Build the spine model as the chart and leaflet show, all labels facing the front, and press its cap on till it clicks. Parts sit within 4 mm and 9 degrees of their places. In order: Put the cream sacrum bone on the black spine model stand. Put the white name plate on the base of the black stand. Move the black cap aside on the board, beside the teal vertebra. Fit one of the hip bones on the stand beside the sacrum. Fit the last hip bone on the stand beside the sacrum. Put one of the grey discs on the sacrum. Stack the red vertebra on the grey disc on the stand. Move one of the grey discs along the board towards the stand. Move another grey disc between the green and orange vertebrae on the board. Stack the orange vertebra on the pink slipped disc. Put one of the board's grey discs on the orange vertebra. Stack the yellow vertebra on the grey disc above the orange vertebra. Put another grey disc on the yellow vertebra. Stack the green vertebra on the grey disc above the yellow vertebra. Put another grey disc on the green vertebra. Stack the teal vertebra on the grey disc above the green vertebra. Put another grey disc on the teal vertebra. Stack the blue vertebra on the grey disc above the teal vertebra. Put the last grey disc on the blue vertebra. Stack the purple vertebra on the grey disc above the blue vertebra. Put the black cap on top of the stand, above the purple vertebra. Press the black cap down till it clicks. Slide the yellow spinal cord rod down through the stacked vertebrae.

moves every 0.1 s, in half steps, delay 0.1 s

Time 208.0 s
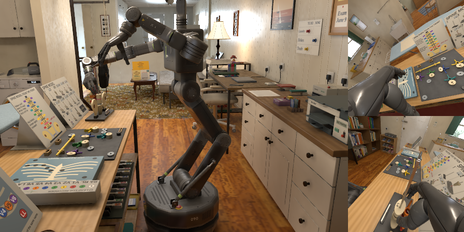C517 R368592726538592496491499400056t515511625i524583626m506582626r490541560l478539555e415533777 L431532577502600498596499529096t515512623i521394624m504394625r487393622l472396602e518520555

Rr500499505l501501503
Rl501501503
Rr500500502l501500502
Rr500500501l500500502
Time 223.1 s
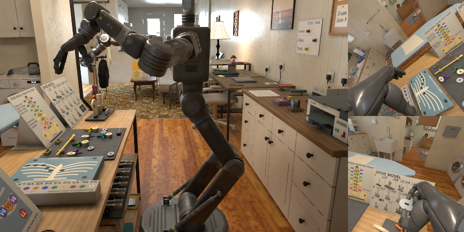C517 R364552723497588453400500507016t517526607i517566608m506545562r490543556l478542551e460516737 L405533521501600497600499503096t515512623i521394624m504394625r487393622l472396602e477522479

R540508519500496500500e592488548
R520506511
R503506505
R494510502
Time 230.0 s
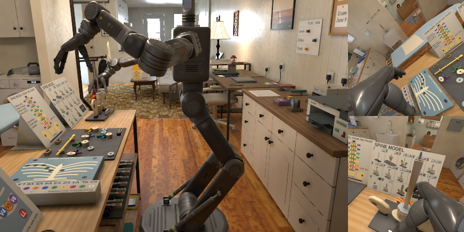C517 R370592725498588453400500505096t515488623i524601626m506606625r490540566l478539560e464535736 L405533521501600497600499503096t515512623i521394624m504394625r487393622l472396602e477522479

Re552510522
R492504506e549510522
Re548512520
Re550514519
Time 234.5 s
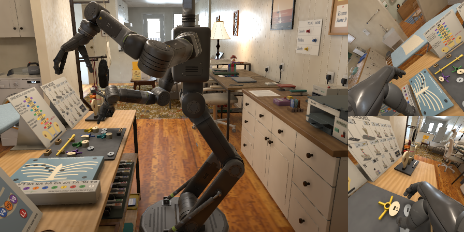C517 R393618638457590499496500600058t515511624i523583625m506583625r490540567l479539560e472590658 L405533521501600497600499503096t515512623i521394624m504394625r487393622l472396602e477522479

Re516508513
hold
hold
R490510500
R484516501e508506519
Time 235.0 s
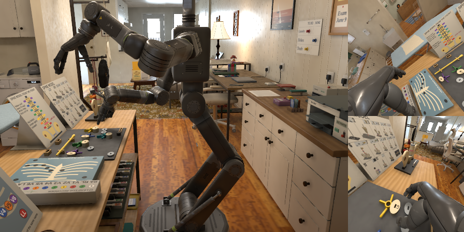C517 R392618637458591498497500600058t515511624i523583625m506583625r490540567l479539560e471589658 L405533520501600497600499503096t515512623i521394624m504394625r487393622l472396602e477522479

R470530502e495500521
R458544502e492498513
R464550501e496500512
R479546498t500503500i500497500m500497500e504504519
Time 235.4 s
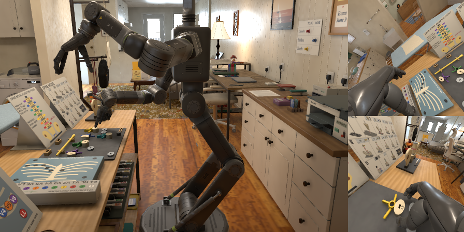C517 R386625637458591498497500600058t515511624i523583625m506583625r490540567l479539560e465587660 L405533521501600497600499503096t515512623i521394624m504394625r487393622l472396602e477522479

R490532500t500505500i500495500m500495500e513508518
R493520500500500500500i500495500m500495500e520512515
Rt500504500i500495500m500495500
R496508501t500504500i500495500m500495500
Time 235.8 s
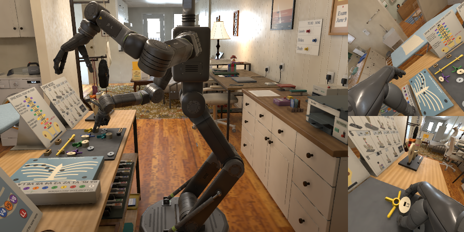C517 R385629637458591499497500600049t515515624i523578625m506579625r490540567l479539560e463586660 L405533521501600497600499503096t515512623i521394624m504394625r487393622l472396602e477522479

Rt500504500m500495500
Rt499500500i500496500m500495500
Rt500503499i500499500m500499499r500500499
Rt500510499i500497500m500497499r500500497l500501498
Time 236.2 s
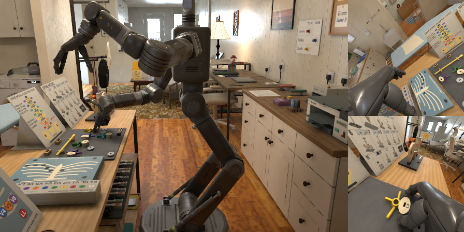C517 R386629637458591499497500600044t515516625i523574625m506574626r490540567l479539560e463586660 L405533520501600497600499503096t515512623i521394624m504394625r487393622l472396602e477522479

Rt501518497i500495499m500495498l500500497
R494498499t502525495i499490498m500489497r500500497
R494484502t502524494i499488497m500488496r500500497l501500497
R494460516t502525494i498486497m500485496r500500497
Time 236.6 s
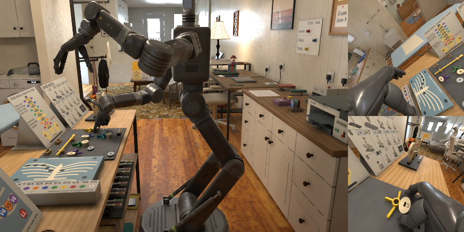C517 R386628637458591498497500600041t515519624i524574625m506575625r490540563l479539557e463586660 L405533520501600497600499503096t515512623i521394624m504394625r487393622l472396602e477522479

R493436536r500500497l501501498
R495420562501502497500r500500497l500500498
R495410584501504497500t502526493i499488498l500500498e509504572
R495408594r500501497l500500498
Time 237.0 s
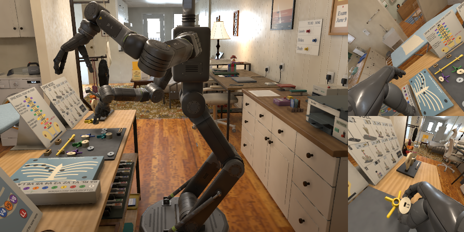C517 R386613647459591499498500600040t516519624i524573625m506574625r490540560l479540554e462586670 L405533520501600497600499503096t515512623i521394624m504394625r487393622l472396602e477522479

R493406595500504500500e520508540
R495406594501504497500e531516496
R497408597501506497500i498488497r499501499l500501499e523516474
R495408598502506499500e508508473
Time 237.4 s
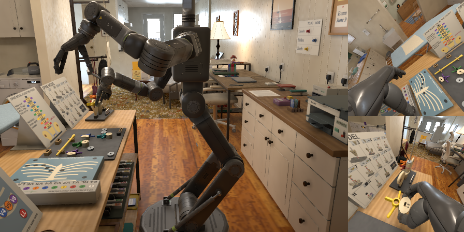C517 R386589669460592499500501600040t516519624i525573625m506575625r490541557l479540552e463586671 L405533521501600497600499503096t515512623i521394624m504394625r487393622l472396602e477522479

R494408599502506499500e493496476
R495408601503506498500r500501499l500501499e477486482
R495408601e465476488
R495408598502504499500e455468495
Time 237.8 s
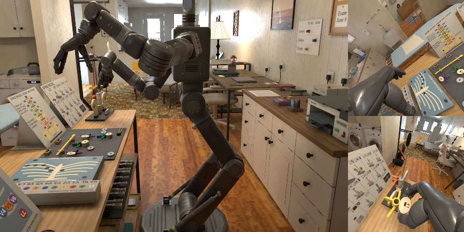C517 R386571688461592501503501600040t516519624i525572625m506575625r490542557l478541551e455581666 L405533520501600497600499503096t515512623i521394624m504394625r487393622l472396602e477522479

R494406597502506499500e447458505
R494418587e451456514
R493428578502504499500e458456520
R494448558e470468521
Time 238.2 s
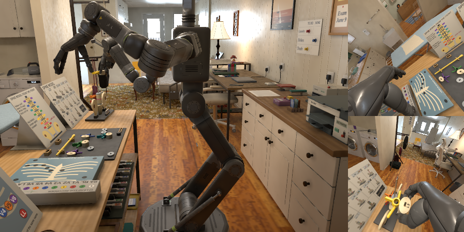C517 R386552707461592502506501600040t516519624i525572625m506575625r490542556l478541551e443570668 L405533521501600497600499503096t515512623i521394624m504394625r487393622l472396602e477522479

R496466539502502499500t502518496i498492498m500489497r500501499e484480519
R494484523e493492515
R494492512
R495500506m500490497
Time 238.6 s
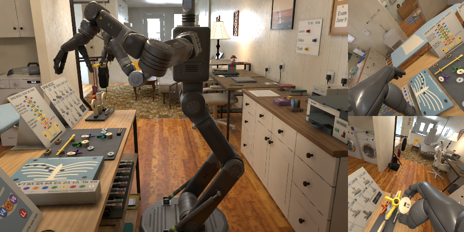C517 R386545714462592502507500600040t516519624i524573625m506575625r490543556l478542551e439566670 L405533521501600497600499503096t515512623i521394624m504394625r487393622l472396602e477522479

hold
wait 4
R493502505
Rt500518496
hold
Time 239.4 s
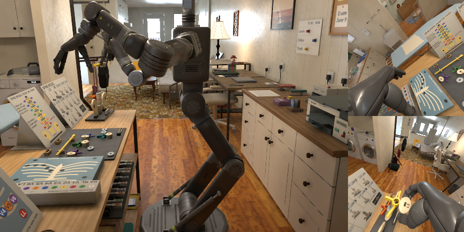C517 R385545714462592503507500600040t516519624i524573625m506575625r490543556l478542551e439566670 L405533521501600497600499503096t515512623i521394624m504394625r487393622l472396602e477522479

hold
R492504506
R485504513
R468506524499502503500
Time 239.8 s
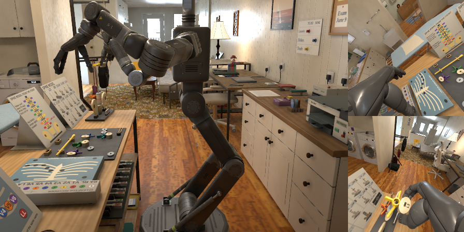C517 R385545715462592503507500600040t516519624i524573625m506575625r490543556l478541551e439566670 L405533520501600497600499503096t515512623i521394624m504394625r487393622l472396602e477522479

R453508535499502506500
R446510542499502506500
R445508543500504507500t500521496i498490499m500488497
R456506535t501523495i498489498
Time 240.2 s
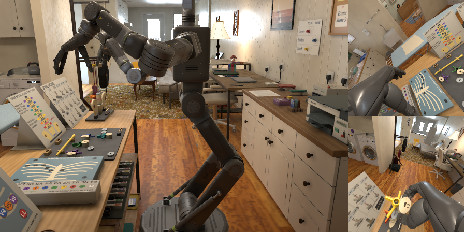C517 R374547723458591503509501600040t516519624i524573625m506575625r490543556l478542551e436562673 L405533521501600497600499503096t515512623i521394624m504394625r487393622l472396602e477522479

R468504524t501526494i498488498m500486496
R480502514t501523495i498489498m500488497
R488504508t501518496i499492498m500490497
R492508506
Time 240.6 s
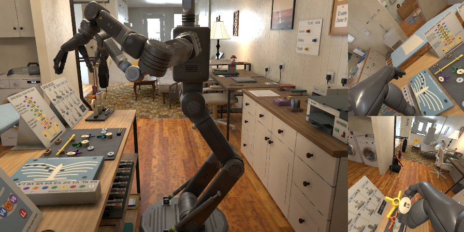C517 R371547725457590503509501600040t516519624i524573625m506575625r490543556l478541551e435560674 L405533521501600497600499503096t515512623i521394624m504394625r487393622l472396602e477522479

R492516503
R494524502
R495530503
R495526503
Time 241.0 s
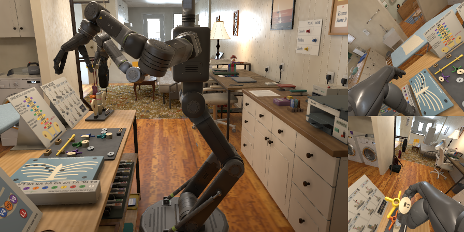C517 R371551725457590503509500600040t516519624i524573625m506575625r490543556l478541551e437562674 L405533521501600497600499503096t515512623i521394624m504394625r487393622l472396602e477522479

R492516503
R492510503
hold
hold
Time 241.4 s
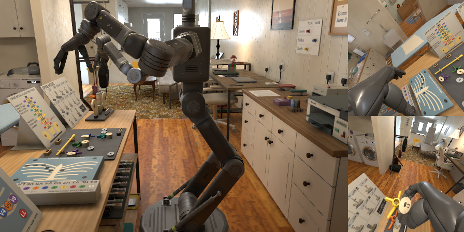C517 R371552725457590503509500600040t515519624i524573625m506575625r490543556l478542551e437563674 L405533521501600497600499503096t515512623i521394624m504394625r487393622l472396602e477522479

hold
R495508503
R495520503
R495544503
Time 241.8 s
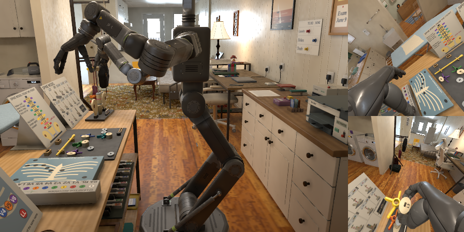C517 R371555725457590503509501600040t515519624i524573625m506575625r490543556l478542551e438564673 L405533521501600497600499503096t515512623i521394624m504394625r487393622l472396602e477522479

R495568503
R495594503e554560497
R495608503t502518496i498491498e569566518
R495608503e576564542
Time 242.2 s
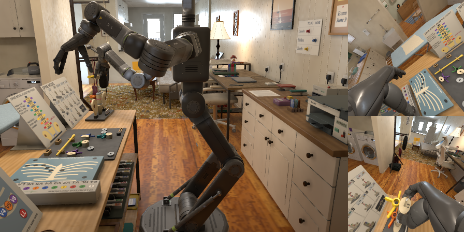C517 R371574725457590504509500600040t516519624i524573625m506575625r490543556l478542551e446573674 L405533520501600497600499503096t515512623i521394624m504394625r487393622l472396602e477522479

R495600503t502521496i498490498m500488497e575556552
R494580502498500501500t502524495i498489498m500487497e565542545
R494556502t501526493i498487497m500486496e553530534
R494532502e539522521
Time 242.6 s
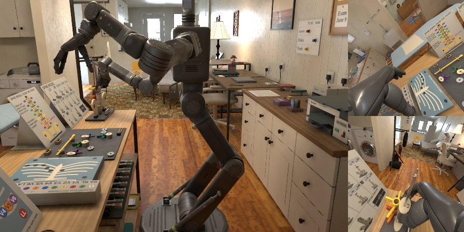C517 R371588725457590503509501600040t517519624i524573625m506574625r490543556l478542551e455579683 L405533521501600497600499503096t515512623i521394624m504394625r487393622l472396602e477522479

R494518502500500500500t500519496i499491498m500490497
R494510502t500518496
hold
hold
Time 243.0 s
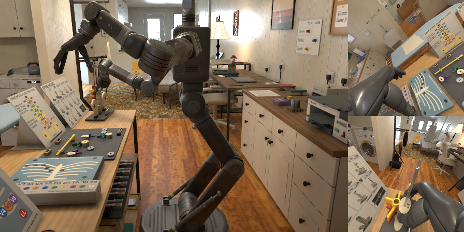C517 R371590725457590503509501600040t516519624i524573625m506574625r490543556l478542551e456580684 L405533521501600497600499503096t515512623i521394624m504394625r487393622l472396602e477522479

hold
hold
R494508502
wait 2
Ri498492499m500494499
Rt500514498i498498500m500492497
Rt500500502i497510503m499476484r500500502l500500501
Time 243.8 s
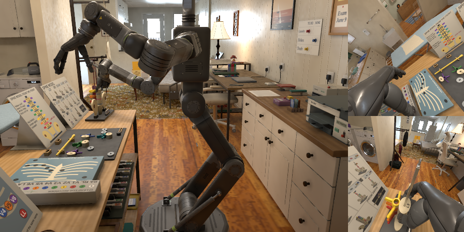C517 R371590725457590504509500600041t516519624i524573625m506575625r490543556l478542551e456580684 L405533521501600497600499503096t515512623i521394624m504394625r487393622l472396602e477522479

Rt500486502i495522501m499470468r500497503l500500502
Rt499474500i494527499m499470455r500499505l500499503
Ri495519497m500477459r500498507l500498504
Rt499483497i496512497m501494481r500499506l501498506
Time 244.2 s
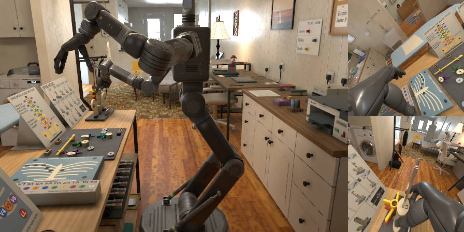C517 R371590725457590503509501600064t515494625i517601626m505545580r490540562l478540555e456580684 L405533521501600497600499503096t515512623i521394624m504394625r487393622l472396602e477522479

Ri498505498m501498493
Rm501499496r500500502l501500504
Rm500500496r500500502
Rl500500501
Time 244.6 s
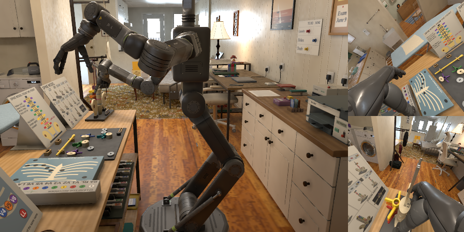C517 R371590725457590503509501600070t515488623i516603625m506543575r490540565l479539559e456580684 L405533520501600497600499503096t515512623i521394624m504394625r487393622l472396602e477522479

hold
hold
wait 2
R494498502
R501490502
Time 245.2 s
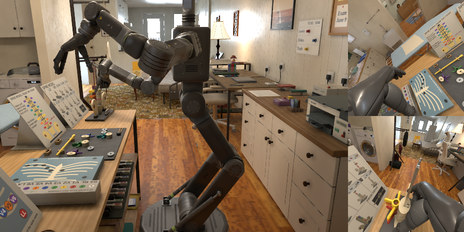C517 R371590725457590503509501600071t515488623i516603625m506544574r490540566l478539560e456580684 L405533521501600497600499503096t515512623i521394624m504394625r487393622l472396602e477522479

R522482500500496500500
R545480498500490500500t500507502i499497501
R563486495500482500500t500513502i499492501
R569498487500474500500t500515500i500488500
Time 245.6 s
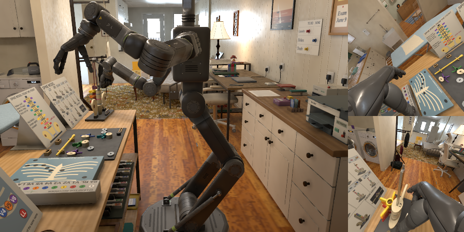C517 R383585724456590500499500600059t515497625i515597626m506544574r490540566l479539560e463584685 L405533521501600497600499503096t515512623i521394624m504394625r487393622l472396602e477522479

R557516463500466500500t500511498i500490498
R540532435498460501500t500508493i500491492e605542500
R526544414498454501500t500509487i500489484
R515550402498448501500t501510484i501489484
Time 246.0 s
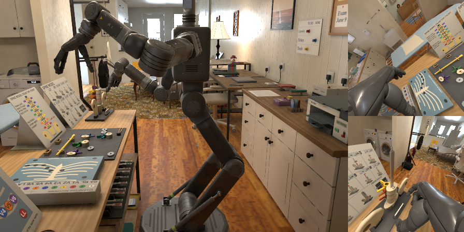C517 R391590711457590488473500596040t515509619i515583618m506544574r490540566l479539560e479591685 L405533521501600497600499503096t515512623i521394624m504394625r487393622l472396602e477522479

R507552398498444501500t501510488i501492490
R504552400498444501500t499505497i500498499r500500499
R502554401497444499500t499500498i500500499r500501500e582510513
R501554400497442499500t500502499i500498499e575504521
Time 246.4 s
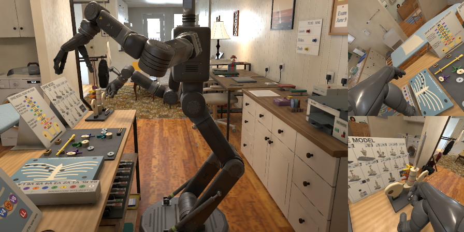C517 R394601686467589470433500574029t515517608i516577608m506544574r490540566l479539560e491594684 L405533520501600497600499503096t515512623i521394624m504394625r487393622l472396602e477522479

R501554400498442501500t501508497i501492497m500500498r500500499l500500499e565500523
R500554398498442501500t500500499i500499500m501500500r500499500l501500500
R500556398497444499500t501499500m500500501
R500554398496446501500m500500501r500500501l500500501
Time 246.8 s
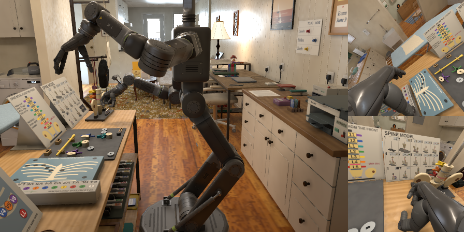C517 R395610666480589460411500545025t516519606i516574608m506544574r490540566l479539559e496594688 L405533521501600497600499503096t515512623i521394624m504394625r487393622l472396602e477522479

R499554396496448501500t500499500
R499552401497452499500
R500548412498458501500
R499542428498466501500
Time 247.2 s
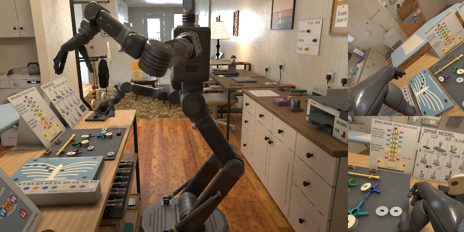C517 R397620644495589454401500510026t516518606i516575608m506544574r490540566l478539560e492593688 L405533520501600497600499503096t515512623i521394624m504394625r487393622l472396602e477522479

R498532448497478499500
R496522466499486498500
R497516482
R495510493500496500500
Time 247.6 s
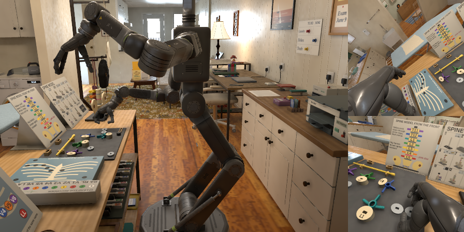C517 R398624635501588453400500498026t516518606i516575608m506544574r490540566l478539560e489593687 L405533520501600497600499503096t515512623i521394624m504394625r487393622l472396602e477522479

hold
hold
hold
R496510498
R497516495
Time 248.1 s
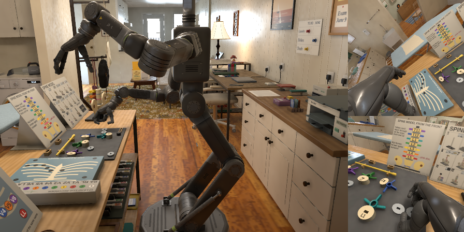C517 R398624635502588453400500497026t516518606i516575608m506544574r490540566l478539560e489593687 L405533521501600497600499503096t515512623i521394624m504394625r487393622l472396602e477522479

R496532483500496500500
R497546475500494500500
R497552475
R497546482t500502500i500497500
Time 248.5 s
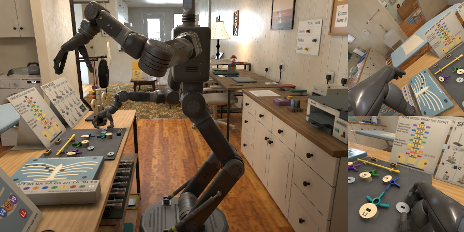C517 R398633630503588453400500495026t516518606i516575608m506544574r490540566l478539560e488594684 L405533520501600497600499503096t515512623i521394624m504394625r487393622l472396602e477522479

R497534492t501504500i501495500
R497520499t501504500i501495500
Rt501503500i501495500
Rt500502500i500495500
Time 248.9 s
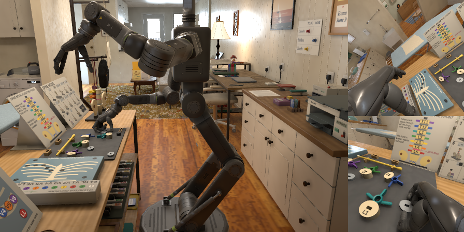C517 R398635629502588453400500495020t517522606i517570608m506544574r490540566l478539560e488594683 L405533520501600497600499503096t515512623i521394624m504394625r487393622l472396602e477522479

Ri500495500
R498510501t500503500i500495500
Rt501504500i501495500
Rt500501499i500499499
Rt500502499i501497498m500500499r500500498l501500498
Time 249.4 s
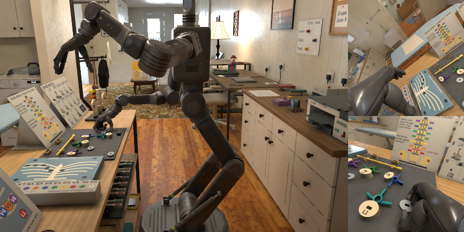C517 R398635629502589454400500495015t517524607i518565608m506544574r490540566l478539560e488594683 L405533521501600497600499503096t515512623i521394624m504394625r487393622l472396602e477522479

Rt500505498i501495497m500500497r500500497
Ri501494497l501500497
R497500502t500506498i501492497m500500497r500500497l501500497
R495484503500502500500m500500497r500500497
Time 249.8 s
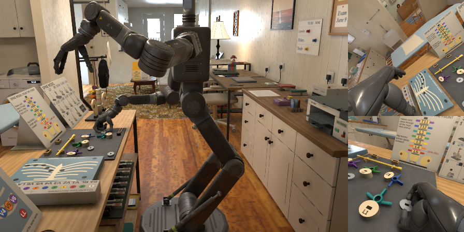C517 R398634629503589454400500495015t518526607i517566608m506544571r490540562l479539556e488594683 L405533521501600497600499503096t515512623i521394624m504394625r487393622l472396602e477522479

R493454505t500504498i501493498m500500497r500500497l500500498
R492428510t500502498i501495498m500500497r500500497l500500498
R487408534t499501499m500500497l500500498
R479396558500502500500t499502499r499501499l500501498
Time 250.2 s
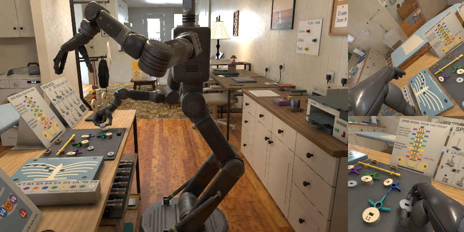C517 R397620632501589454400499496015t518526607i518566608m506544567r491540559l479539554e486593686 L405533520501600497600499503096t515512623i521394624m504394625r487393622l472396602e477522479

R473398577499502498500i501494498m500501498r499501499
R468404590499502498500t500504498m500501498l500501499
R466414599499502498500i501493497m500501498r500501498l500501499
R463418604500504500500m500500498l500501498
